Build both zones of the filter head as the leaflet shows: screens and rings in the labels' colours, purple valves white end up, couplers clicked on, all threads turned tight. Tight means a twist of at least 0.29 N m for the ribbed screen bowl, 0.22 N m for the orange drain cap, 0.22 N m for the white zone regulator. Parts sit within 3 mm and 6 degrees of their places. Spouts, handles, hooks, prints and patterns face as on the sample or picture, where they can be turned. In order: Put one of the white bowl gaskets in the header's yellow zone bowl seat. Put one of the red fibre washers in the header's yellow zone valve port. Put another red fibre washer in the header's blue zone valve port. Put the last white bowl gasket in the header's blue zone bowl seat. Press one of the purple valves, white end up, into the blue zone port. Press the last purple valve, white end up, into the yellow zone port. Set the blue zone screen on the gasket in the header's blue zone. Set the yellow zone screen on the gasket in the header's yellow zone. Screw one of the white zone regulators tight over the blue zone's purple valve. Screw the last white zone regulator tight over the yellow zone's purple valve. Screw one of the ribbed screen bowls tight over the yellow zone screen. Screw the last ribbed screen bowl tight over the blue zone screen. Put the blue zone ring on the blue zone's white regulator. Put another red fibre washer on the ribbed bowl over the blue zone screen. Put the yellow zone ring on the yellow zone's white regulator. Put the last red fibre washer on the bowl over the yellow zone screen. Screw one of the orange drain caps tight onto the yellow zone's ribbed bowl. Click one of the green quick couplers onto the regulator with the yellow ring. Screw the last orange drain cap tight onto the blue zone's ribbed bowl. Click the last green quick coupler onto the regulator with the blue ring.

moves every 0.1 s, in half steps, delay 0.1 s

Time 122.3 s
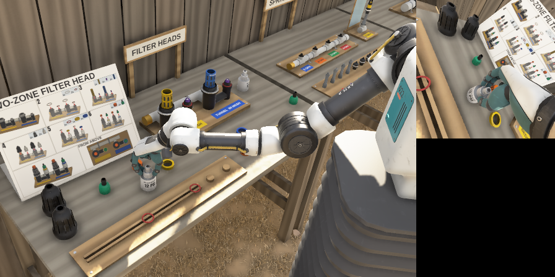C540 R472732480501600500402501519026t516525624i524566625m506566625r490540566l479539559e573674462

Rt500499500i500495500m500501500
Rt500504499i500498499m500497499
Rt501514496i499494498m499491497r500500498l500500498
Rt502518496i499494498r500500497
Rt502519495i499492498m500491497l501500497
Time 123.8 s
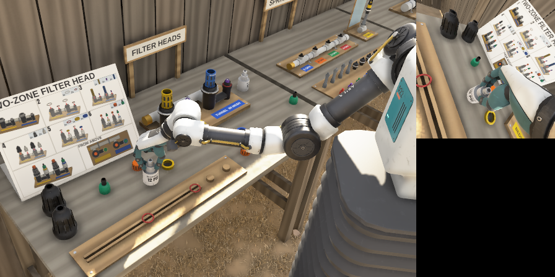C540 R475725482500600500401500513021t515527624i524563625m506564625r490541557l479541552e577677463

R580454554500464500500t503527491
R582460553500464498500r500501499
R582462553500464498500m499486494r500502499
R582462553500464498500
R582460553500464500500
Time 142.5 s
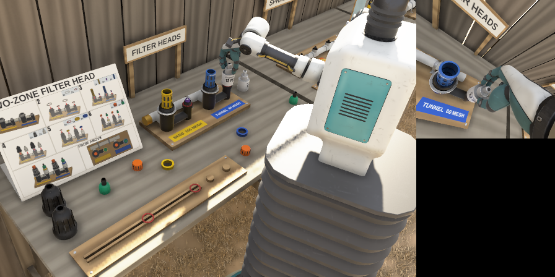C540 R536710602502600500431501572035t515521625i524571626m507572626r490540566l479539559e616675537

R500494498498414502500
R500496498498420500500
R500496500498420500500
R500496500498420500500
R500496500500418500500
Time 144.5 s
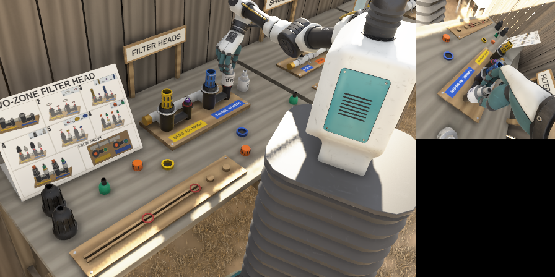C540 R537710602501600500438501421027t515526625i523567626m507568626r490540566l479539559e583651553

R503496497502536502500t500501500i500494500m500494500
R502496498502556500500t500502499i500499499m500498499
R503496497500566500500t502512497i499495498m499494497r500500498l500500499
R504498499500574500500t503523493i499491497m499489495r500500497l500500498
R502496500500582500500t504529489i498486495m499484493l501500497
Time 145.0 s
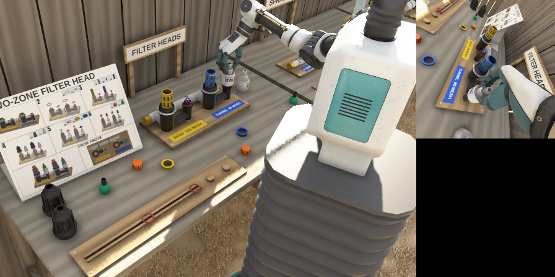C540 R537710602501600501411501455022t514529624i524564625m507567626r490540565l479539559e601659552

R500496500500586502500r500500497
R500496500502584502500i498486495m499483493r500500497l501501497
R500496500502580502500t503526490r500500497
R500496500500582500500r500500497l500500498
R500496500500586500500r500500497l500500498
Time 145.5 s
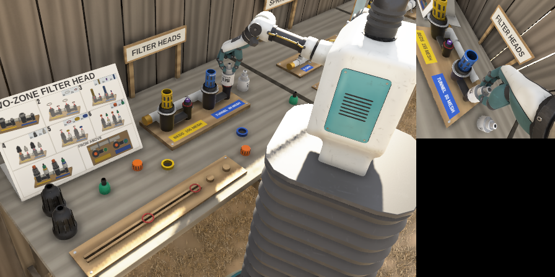C540 R536710602501600500407501536020t515530624i525564625m507567626r490540561l479540554e622665546

R500496500502588500500
R500496502502596500500
R502496502500604500500r500501498l500501499
R502496502502608498500
R503496503502608498500
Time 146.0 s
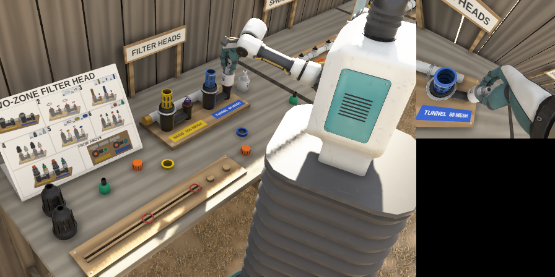C540 R536711602500600499461501592020t516530624i525564625m507566625r490540558l479540552e613677535

R504496501502608498500r499501499l500501499
R504496501502608498500
R506496501502608498500
R506494501502608498500t503528490i497487496m499486494r500502499
R506496499500606498500
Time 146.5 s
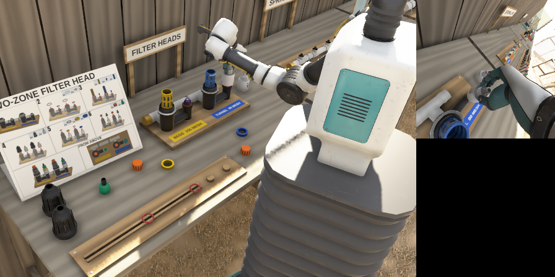C540 R536711603499600499556501583020t516529624i525563625m507565625r490541557l478541551e583678528

R506494499500600500500
R505494497502582500500
R505494497502564500500
R505496497500554500500
R505496497500550500500
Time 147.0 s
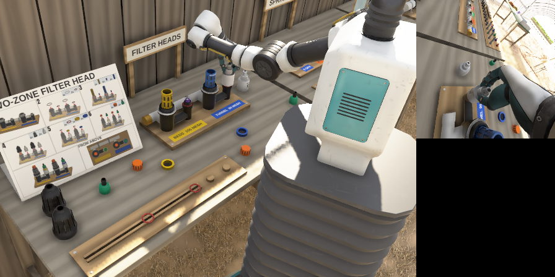C540 R536711603499600500598501520020t516529624i524563625m506565625r490543556l478541551e563661534

R505494497500534500500
hold
hold
hold
R505494497498490502500t501516495i498493498m500492497
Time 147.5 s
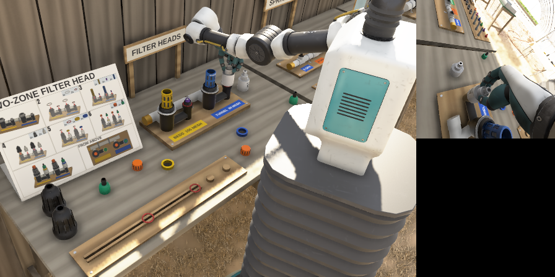C540 R536711603500600500600500500020t516529624i524563625m506565625r490543556l478541551e557650537

R505494497498476500500t500502500i500499500m500499500
R505496497500456500500t500498500i500502500m500502500
R503496497500438502500t499497500i500504500m500504500
R503496497500426502500t498494500i500508500m500508500r500499502l500499502
R502498498500410500500t497495499m500505500r500498504l500499503
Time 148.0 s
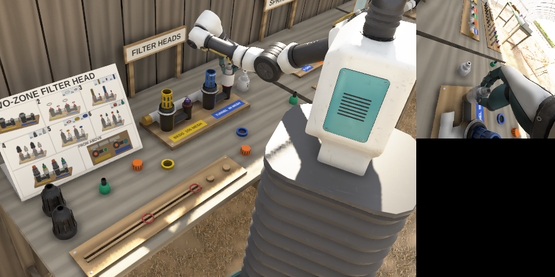C540 R536710603499600499594501535028t517524625i524566625m507568626r490543556l478541551e564662533

R500500498500398500500i500504500r500499503
R500498498500392500500t499500500r500499506l501499505
R502496498500392502500t500501500
R502496498500390502500r500499505l500500503
R499496496500390500500r500500502l500500502
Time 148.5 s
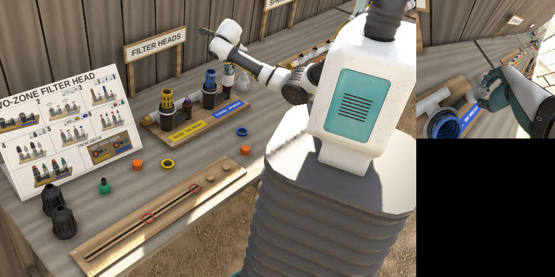C540 R537710603500600499526501596035t515521624i524571625m507572626r490541563l479539557e587679528

R499496496500392500500r500500502
R499496496500394502500
R499496496498392502500l501500501
R499496496498392500500
R500496498498404502500
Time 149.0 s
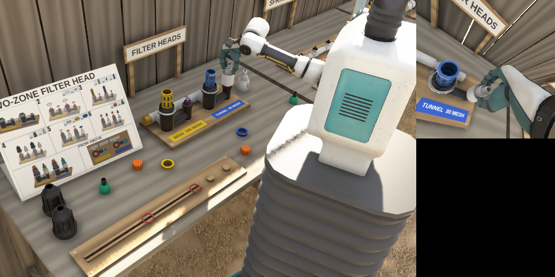C540 R537710602502600500432501574035t515522624i524571625m507572626r490541566l479539559e616675537

R500496498498412502500
R500496498498418502500
R500496500498420500500
R500496500498420500500
R500494500498418500500
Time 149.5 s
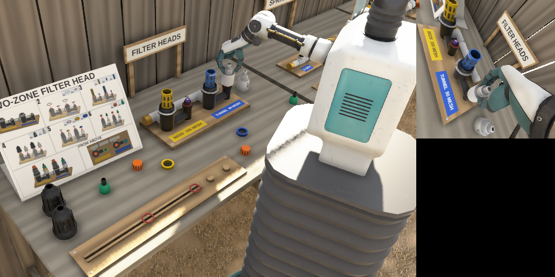C540 R537711602502600501400502504035t515522624i524571625m507572626r490541566l479539559e620663549

R502494498500412500500
R499496496500416500500
R499496496500430500500
R501496496500442500500
R503496495500450500500
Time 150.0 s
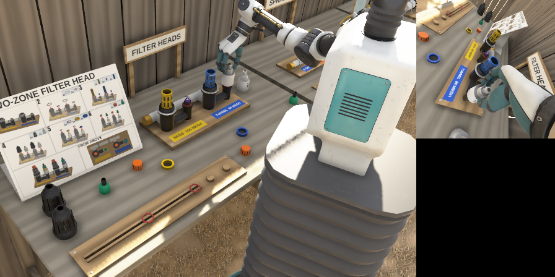C540 R537711603500600501422501437035t515522624i524571625m507572626r490541566l479539559e597658553

R503494495500454500500
R501494494500470500500
hold
hold
hold
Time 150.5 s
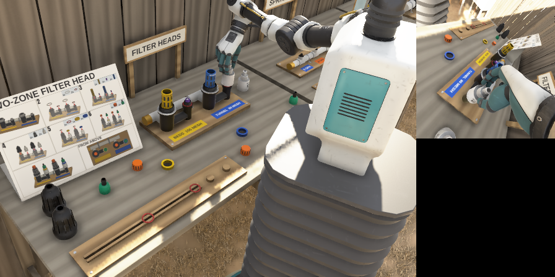C540 R536711602500600500442500419035t515522624i524571625m507572626r490541566l479540559e581649554

hold
R503496495502506500500t500505500i500495500m500494500
R503496495502510500500
R503496495500512500500i500495500m500494500
R502494498500518500500t500504500i500495500m500494500
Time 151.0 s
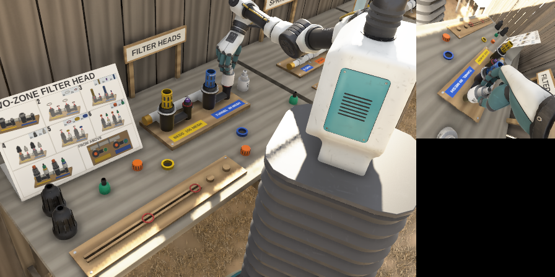C540 R537711602500600501438501421027t515526624i524567625m507567626r490541566l479540559e584651553

R502496498500536500500t500499500i500495500m500499499
R503496497502556500500i500494500
R503496497500566500500t501510497i499496498m499493497r500500499l500500499
R502496500500574502500t502521494i498491496m499488496r500500497l500500497
R502496502502582502500t503528490i497487495m499483494
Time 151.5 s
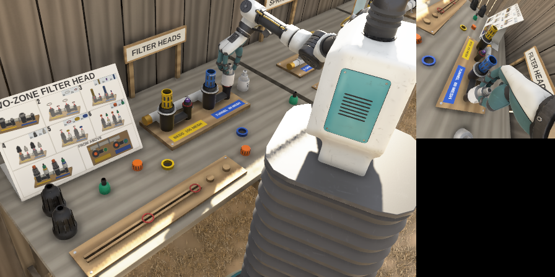C540 R537711602501600500411501455022t515528624i524563625m506566625r490541565l479540559e601659552

R500496500502586502500t502525491r500500497
R500496500500584502500m499483493r500500497l501500498
R500496502500582502500l501501498
R500496502502582500500r500500497l501501498
R500496502502584500500t501524491r500500497l500500498
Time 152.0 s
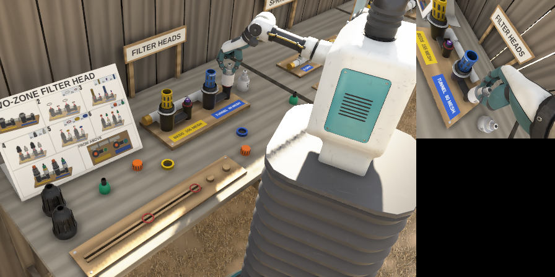C540 R536711602501600499404501529020t516530623i524563625m506566626r490540561l479540555e622664548

R503496503502590500500
R503496503502598498500t499521493i498488496m500485494r500501497l500500498
R503496503502604498500t499524491i498487495m500484493l500501498
R505496503502606498500
R505496503502608498500r499501499
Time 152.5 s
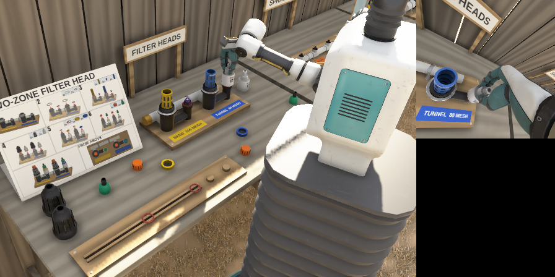C540 R536711602500600499461501592020t517529624i524562625m506565626r490541557l479541552e613677535

R507496503500610498500i497488496l500501499
R506496501500608498500
R508496500502608498500t498525491r500502499
R508496498501608496500
R507496496499608496500
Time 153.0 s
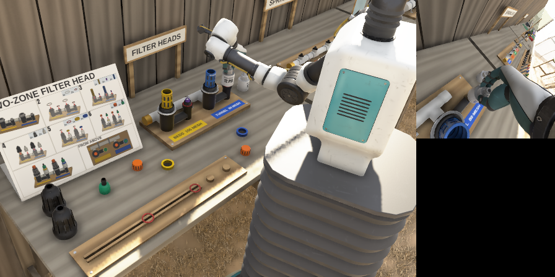C540 R536711603499600499556501583020t517528624i524562625m507564625r490543556l478542551e584678528

R507494496500600498500
R507494494500582498500
R507494494498562498500
R505494495498554498500i498490497m499486494
R505494495498550498500
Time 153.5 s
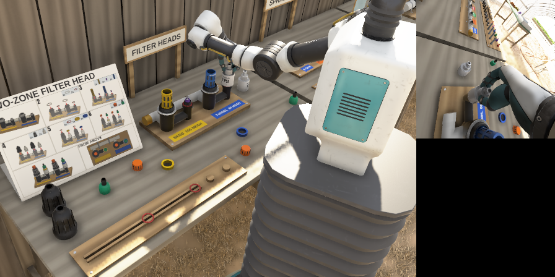C540 R536711604499600500598501521020t515528624i524561625m506564625r490543556l478542551e563661534

R505494493500534500500
R504494491500516500500
hold
hold
R503494495500500500500
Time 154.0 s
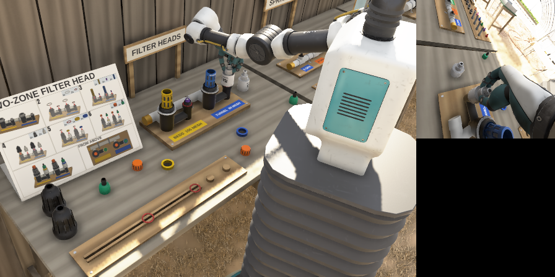C540 R536711604499600501600501500020t514528624i523561625m506565626r490543556l478542551e557650537

hold
R503494493
hold
R503496495500500500500
hold
hold
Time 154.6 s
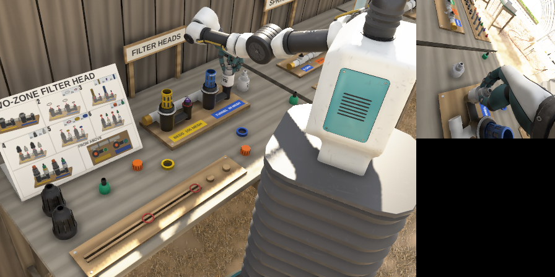C540 R536711604499600501600501500020t514529624i523561625m506565626r490543556l478542551e556649537

hold
hold
R503494493498490498500t500515496i499495498m500491497
R505494493496476499500t500501500i500499500m500499500
R503496493498456500500t500498500i500502500m500502500
R503496493500442500500t499496500i500504500m500504500
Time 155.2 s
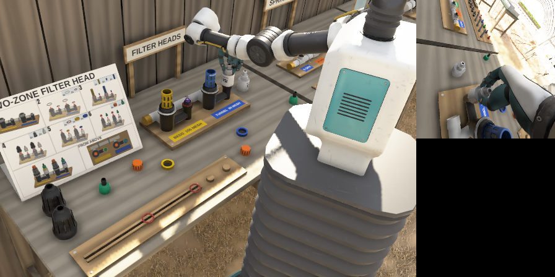C540 R536711604500600499600500508021t515528624i523562625m506565626r490543556l478542551e558653536

R502496491500434498500t498494500i500509500m500508500r500499502l500499501
R501496494500418498500t499495500i500509500m500506500r500498504l500498504
R499498496500402500500t500497500i500506500m500503499r500498507l501497504
R502498498500394500500t501500500i500502500r500499504l501499505
R502498498500392500500r500500504
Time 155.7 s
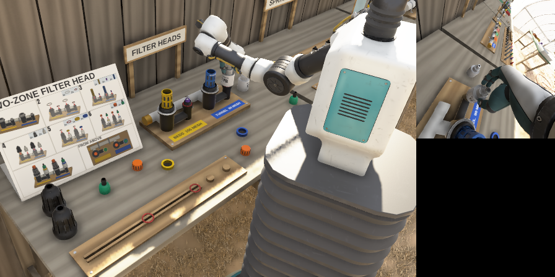C540 R536711603501600499572500570036t514521624i524572625m506572626r490541560l478540554e575673529

R501498496500392500500r500500502l500500503
R499496494500392502500r500500502l500499502
R499496494500390502500r500500502l500500502
R501496496500392502500
R501498496500394500500r500499501
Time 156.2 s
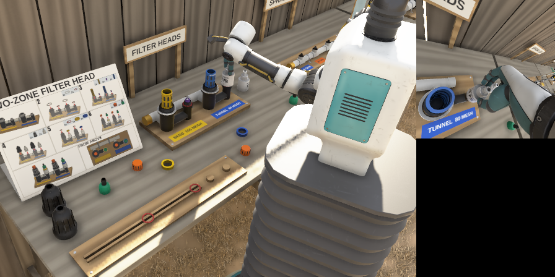C540 R536711602502600500480500598036t515522624i524572625m506572625r490541564l478539558e604681530

R501498496498394500500r500499501
R500496498498402502500
R500494498498412502500
R502496498498416500500
R502496500498420500500
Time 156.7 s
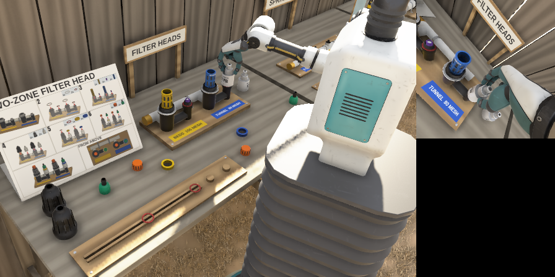C540 R537711602501600502410500543036t515522624i524572625m506572625r490540566l478539559e623667544

R502496502498422500500
R500496502498420500500
R500496500498414500500
R500496498500412500500
R499496496500426502500
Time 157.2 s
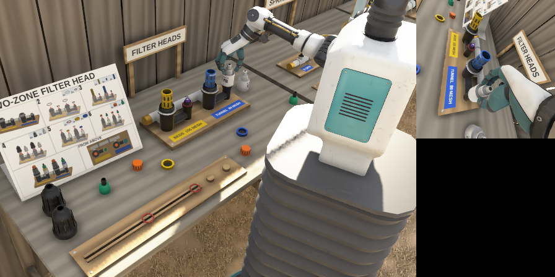C540 R537712602500600501405501469036t515522624i524572625m506572625r490540566l478539559e610661551

R501496496500442500500
R503496495500450500500
R503496495500450500500
R503496495502464500500
R501494494502482498500
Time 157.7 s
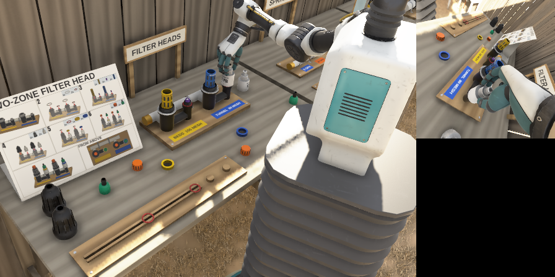C540 R537712602498600500436499423036t515522624i524572625m506572625r490540566l478539559e586653553

hold
hold
hold
hold
R499494494500506500500t500505500i500495500m501496500
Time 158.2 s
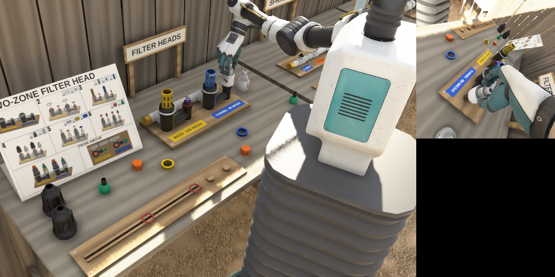C540 R537712602499600500443500418036t515522624i524572625m506572625r490540566l478539559e581649553

R495494495500510500500
R497496497500514500500i500495500m500496500
R501496496500518500500t500501500i500495500m500496500
R503496497500534500500t500499500i500495500m500496500
R502496498500552500500i500495500m500496500
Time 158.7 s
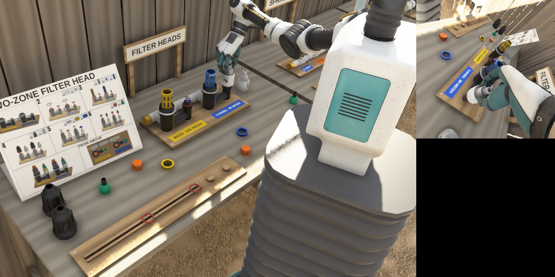C540 R536712602500600500435500424027t515525624i524566625m506567625r490540566l478539559e585652553

R501496496500560502500i500499500m500496500
R502496498500568502500t501507499i499497499m500498499
R502498498500576500500t501518495i499492497m499494497r500500498l501500498
R502498498500584500500t503527491i498487495m499489494r500500497
R500496498500584502500t503527490i498486495m499487494l501500497
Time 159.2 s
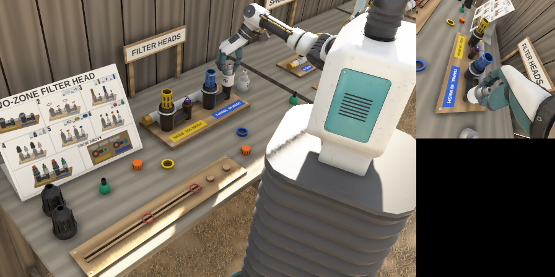C540 R536712602501600500404501472022t514527624i524563625m506565625r490540565l479539559e610661551

R498496498500580502500t504526491m500487495r500500497
R498494498500580500500t504524492r500500497l501500498
R498496498500582500500t503517495i498490497m500491497l500500498
R498496500502584500500t503518495r500500497l500500498
R500496500502592500500l500500498
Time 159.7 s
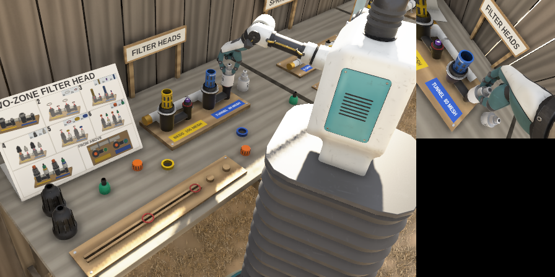C540 R536712602500600500411500545021t514528624i524562625m507564625r490540561l479539555e622668544

R500496500500602500500t503522493i498488496m499489496r500501497l500501498
R500496500500606500500t504525492i498487496m499488495l500501498
R500496500500610498500t504526491i497486495m499487495
R500496500502610498500r499501499l500501499
R500496500502610498500l500501499
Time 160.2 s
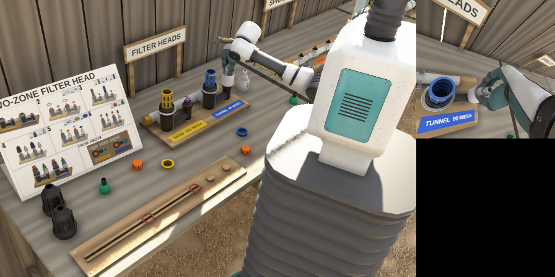C540 R536712603499600500482500598020t515528624i524562625m506564625r490541557l479541552e604681530

R502496500500608498500r500501499
R502496500500608498500
R502496498500606498500
R502496498500598498500r499501499
R501496496498584498500
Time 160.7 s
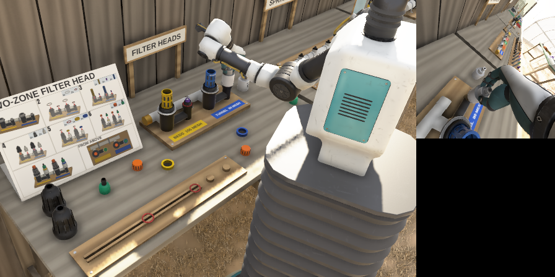C540 R536712603500600500572500569020t515528624i523562625m505564625r490542556l478541551e574673528

R501494496498562500500
R501494496500544500500
R501496496500536500500
R499496496498536500500
R499496496498536500500
